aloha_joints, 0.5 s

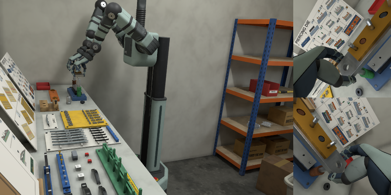R joints 146 6 12 131 11 22 -3, 466 -162 164, 1 0 -100, 100 10 1, 44, tips 13 10 105, 20 67 105, 6 66 105, -8 36 47. L joints 129 8 49 122 50 19 11, 466 46 165, 0 0 -100, -100 10 0, 44, tips 13 -9 105, 20 -67 105, 5 -65 105, -8 -36 47. Torso joints 802. Base. Camera 734 1626 470, -41 -87 -26, -91 41 8
[2.257, 0.145, 0.863, 2.123, 0.866, 0.328, 0.194, 0.55, 0.013, -0.009, 0.105, 0.020, -0.067, 0.105, 0.005, -0.065, 0.105, -0.008, -0.036, 0.047, 2.541, 0.113, 0.217, 2.280, 0.198, 0.379, -0.045, 0.55, 0.013, 0.010, 0.105, 0.020, 0.067, 0.105, 0.006, 0.066, 0.105, -0.008, 0.036, 0.047, 0.802, 0.000, 0.000, 0.000]

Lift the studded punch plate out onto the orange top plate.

[2.162, 0.143, 0.791, 1.791, 0.740, 0.213, -0.074, 0.36, 0.016, -0.044, 0.094, 0.019, -0.048, 0.102, 0.004, -0.047, 0.099, -0.008, -0.036, 0.047, 2.401, 0.099, 0.209, 1.948, 0.167, 0.195, -0.109, 0.36, 0.015, 0.044, 0.095, 0.018, 0.048, 0.101, 0.005, 0.048, 0.099, -0.008, 0.036, 0.047, 0.803, 0.000, 0.000, 0.000]
